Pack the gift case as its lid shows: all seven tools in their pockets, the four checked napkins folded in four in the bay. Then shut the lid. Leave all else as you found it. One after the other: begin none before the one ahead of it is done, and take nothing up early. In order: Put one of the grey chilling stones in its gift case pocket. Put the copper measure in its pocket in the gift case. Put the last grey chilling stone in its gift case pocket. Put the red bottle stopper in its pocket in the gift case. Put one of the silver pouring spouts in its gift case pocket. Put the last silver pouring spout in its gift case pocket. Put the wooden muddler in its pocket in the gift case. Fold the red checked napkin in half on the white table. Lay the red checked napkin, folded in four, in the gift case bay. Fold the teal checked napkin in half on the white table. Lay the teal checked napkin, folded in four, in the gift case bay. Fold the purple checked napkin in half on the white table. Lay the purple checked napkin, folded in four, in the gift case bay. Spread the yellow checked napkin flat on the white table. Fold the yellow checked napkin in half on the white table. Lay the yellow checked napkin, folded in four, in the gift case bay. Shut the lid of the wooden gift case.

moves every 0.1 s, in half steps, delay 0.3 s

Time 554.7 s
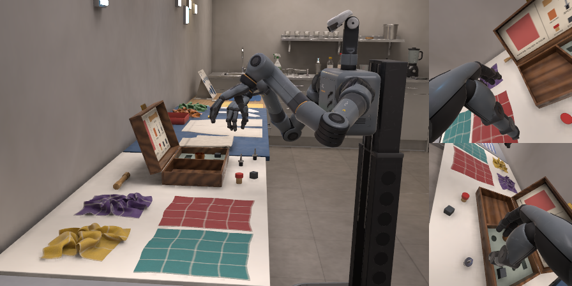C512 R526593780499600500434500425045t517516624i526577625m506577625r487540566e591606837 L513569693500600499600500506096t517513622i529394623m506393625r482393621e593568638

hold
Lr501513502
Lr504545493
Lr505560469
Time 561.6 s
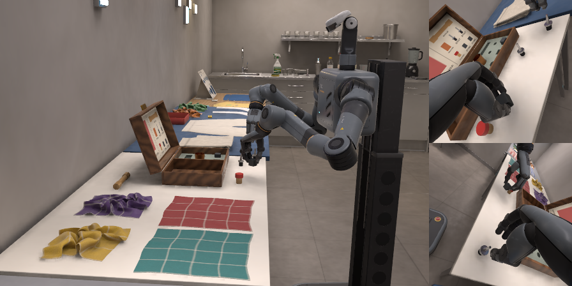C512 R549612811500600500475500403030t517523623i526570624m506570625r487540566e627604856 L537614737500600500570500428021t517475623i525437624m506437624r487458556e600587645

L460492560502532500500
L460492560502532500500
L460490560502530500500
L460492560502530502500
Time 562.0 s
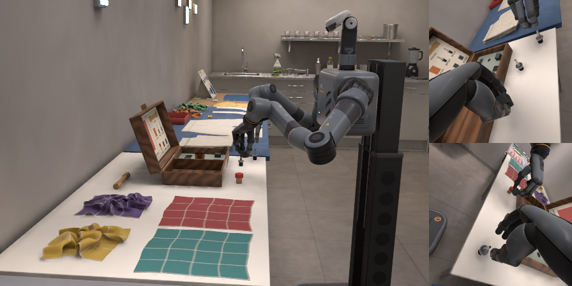C512 R549612811500600500475500403030t517523623i526570624m506570625r487540566e628604856 L528611750501600499551499414021t517475623i525437624m506437624r487458556e585585654

L460492560502532502500
L460492560500532502500
L460492560500532500500
L460494560500532500500
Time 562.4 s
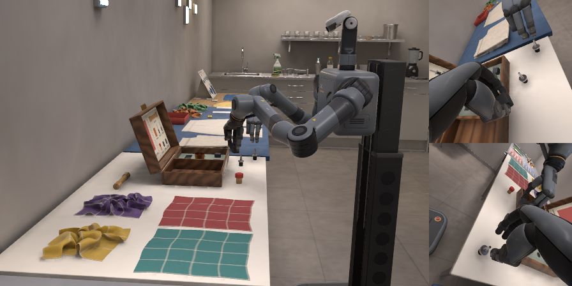C512 R549612811500600500475500403030t517523623i526570624m506570625r487540566e628604856 L519609763501600500529500404021t517475623i525437624m506437624r487458556e573582666

L454504561502530502500
L451518557502530502500
L456536546502524502500
L463546534500518502500
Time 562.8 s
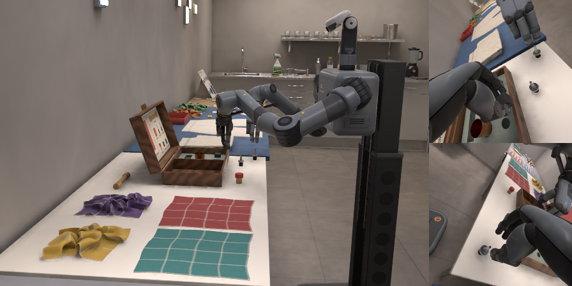C512 R549612811500600501475500403030t517523623i526570624m506570625r487540566e628604856 L510609776501600500505500400021t517475623i525437624m506437624r487458556e563576682

L478546518500510502500
L493538507
L500524498
L500506498
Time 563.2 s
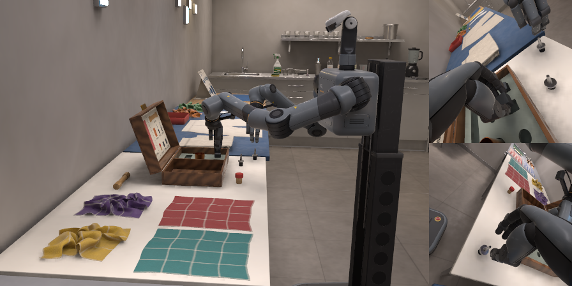C512 R549612811500600500475500403030t517523623i526570624m506570625r487540566e628604856 L503617784501600500491500400021t517475623i525437624m506437624r487458556e560573697

hold
hold
hold
hold
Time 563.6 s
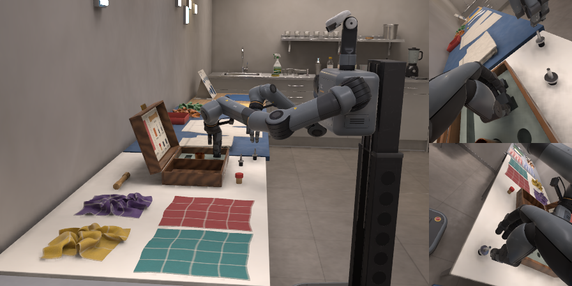C512 R549612811500600500475500403030t517523623i526570624m506570625r487540566e628604856 L502620783500600500491500400021t517475623i525437624m506437624r487458556e560575697

L502506500500502500500
L502512502500504500500
L502516502
L502516500
L500514500
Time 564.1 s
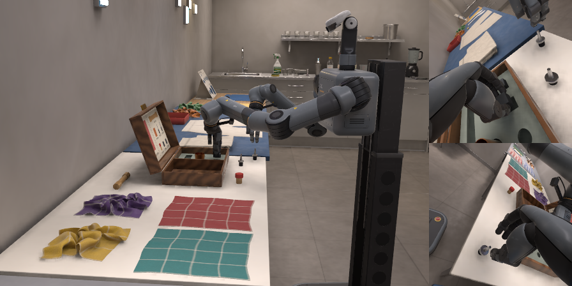C512 R549612811500600500475500403030t517523623i526570624m506570625r487540566e628604856 L503621784500600500490500401021t517475623i525437624m506437624r487458556e560575698

L500510500
L500510500
L500512500
L500512500
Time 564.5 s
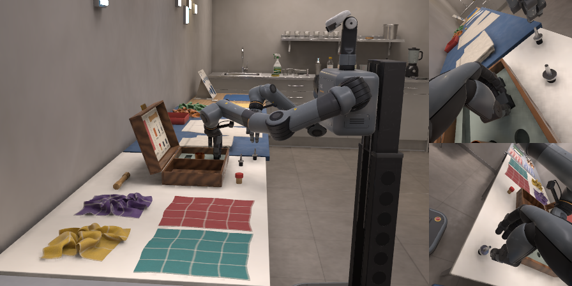C512 R549612811500600500475500403030t517523623i526570624m506570625r487540566e628604856 L503624784500600500489500401021t517475623i525437624m506437624r487458556e561576698

Li500505499m500503499r500499500
hold
hold
L500502500
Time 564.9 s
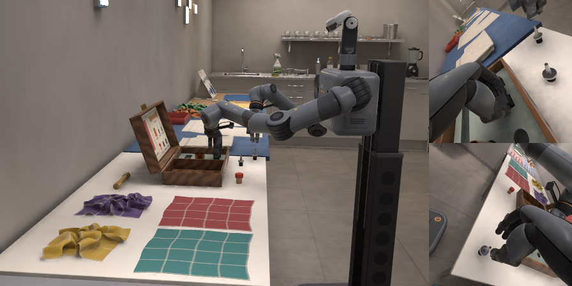C512 R549612811500600500475500403030t517523623i526570624m506570625r487540566e628604856 L503625784500600500489500401021t517476623i525438624m506438623r487458556e561576699

L500498500
hold
L500500498
L500502498
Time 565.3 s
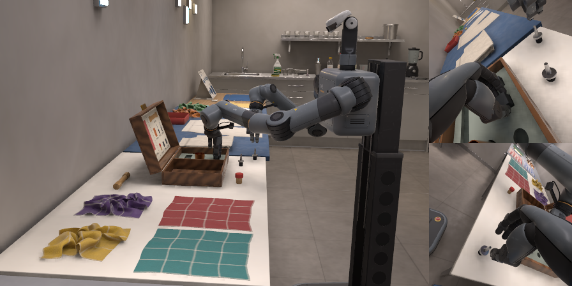C512 R549612811500600500475500403030t517523623i526570624m506570625r487540566e628604856 L503625784500600500489500401022t517476623i525437624m506438624r486457556e561576698

L500504498
L500504500
L500504500
hold
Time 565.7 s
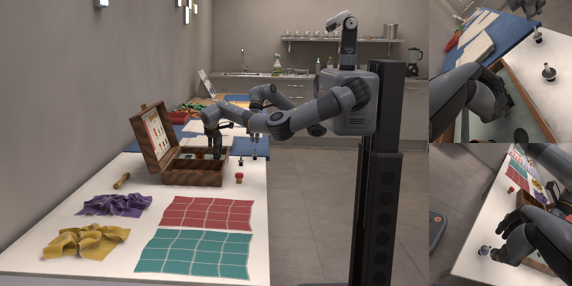C512 R549612811500600500475500403030t517523623i526570624m506570625r487540566e628604856 L503625784500600500489500401022t517475623i525437625m506437624r486457556e561576698

hold
L502500500
hold
L500500500
